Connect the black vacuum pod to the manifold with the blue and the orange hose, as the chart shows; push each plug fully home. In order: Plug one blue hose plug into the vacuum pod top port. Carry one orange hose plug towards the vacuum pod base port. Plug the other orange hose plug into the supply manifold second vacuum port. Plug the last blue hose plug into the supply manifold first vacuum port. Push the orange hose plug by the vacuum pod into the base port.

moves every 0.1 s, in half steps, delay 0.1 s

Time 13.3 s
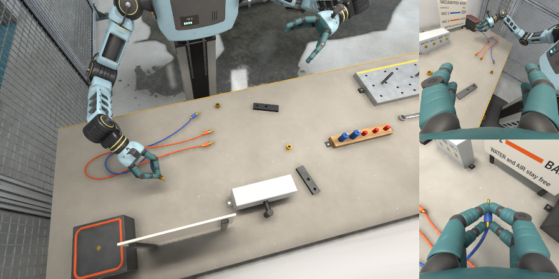C564 R445678310560568457442499418000t519496630i519506631m481507630r481488630e391660405 L573636411417535456445466576112t519566631i519434631m481434631r481566631e594654498

R419502491496544498500
R420502493497542496500e474506536
R419504495497542496500e477506535
R420506498498542499500e480508533
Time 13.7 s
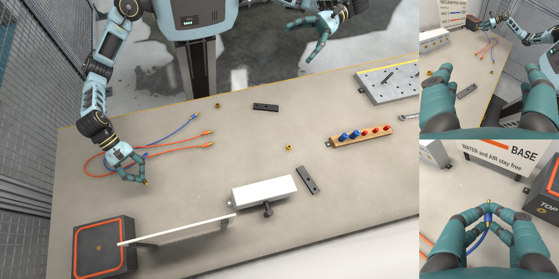C564 R433678308549567444425499434000t519496630i519506631m481507630r481488630e385660410 L573636411417535456445466576112t519566631i519434631m481434631r481566631e594654498

R420510496498544499500
R423514491498544499500
R428520482498544499500
R441530471498542499500
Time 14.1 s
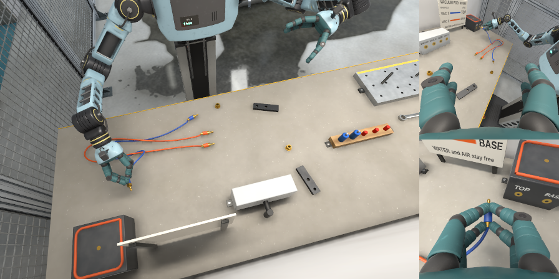C564 R421680306536566434412500452000t519496630i519506631m481507630r481488630e383661415 L573636411417535456445466576112t519566631i519434631m481434631r481566631e594654498

R455536460498540499500
R474542455498532499500
R486542450498524499500
R498540453
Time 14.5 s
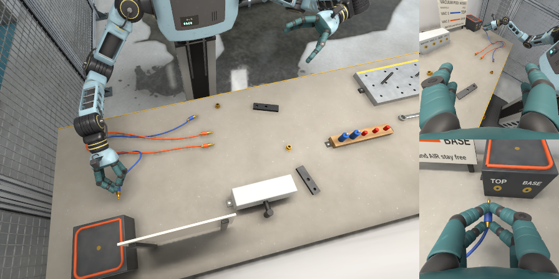C564 R412685300522565427404500472000t519496630i519506631m481507630r481488630e385663414 L573636411417535456445466576112t519566631i519434631m481434631r481566631e594654498

R501534460
R505524473
hold
hold
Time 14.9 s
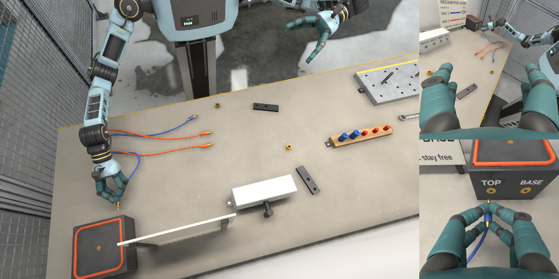C564 R412691294518565426403501477000t519496630i519506631m481507630r481488630e390664410 L573636411417535456445466576112t519566631i519434631m481434631r481566631e594654498

hold
hold
hold
hold
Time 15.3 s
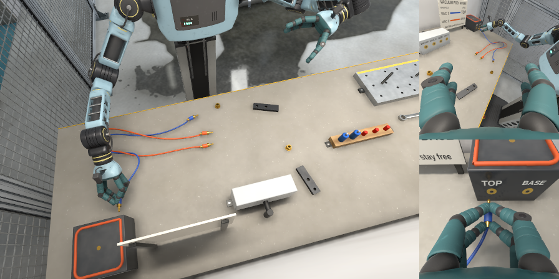C564 R412691293518565426403500477000t519496630i519506631m481507630r481488630e391664409 L573636411417535456445466576112t519566631i519434631m481434631r481566631e594654498

hold
hold
hold
hold
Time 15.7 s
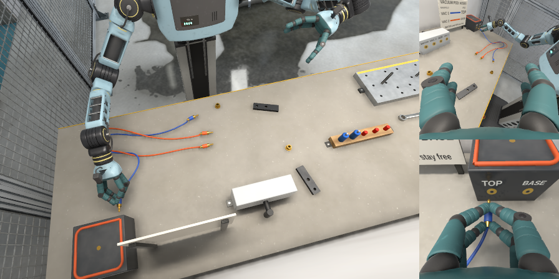C564 R413691293518565426403500477000t519496630i519506631m481507630r481488630e391664409 L573636411417535456445466576112t519566631i519434631m481434631r481566631e594654498

hold
hold
R495504484504498502500
R493506467505498503500
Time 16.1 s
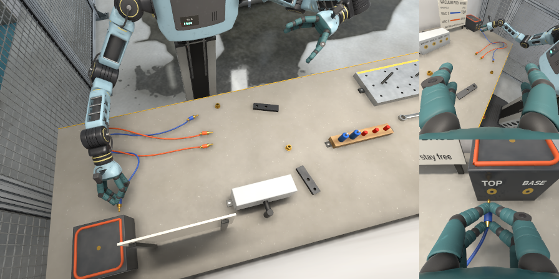C564 R412691293518565426403500477000t519496630i519506631m481507630r481488630e391664409 L573636411417535456445466576112t519566631i519434631m481434631r481566631e594654498

R495506463506498501500
R499502468
R501496478
R502494483
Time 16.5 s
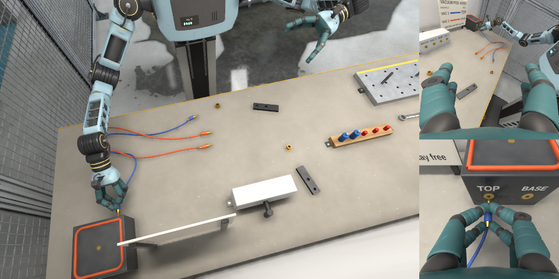C564 R412692288518567428403500476000t519496630i519506631m481507630r481488630e393662404 L573637411417535456445466576112t519566631i519434631m481434631r481566631e594654498

R499492488
hold
hold
R500498500
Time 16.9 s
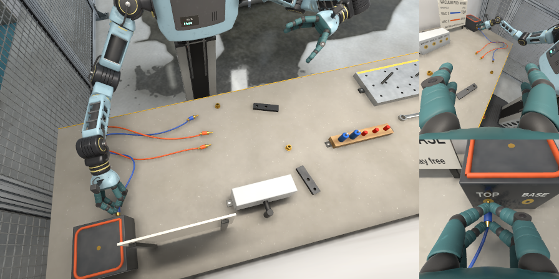C564 R412692286518567428403501476000t519496630i519506631m481507630r481488630e395660401 L573636411417535456445466576112t519566631i519434631m481434631r481566631e594654498

hold
hold
hold
hold
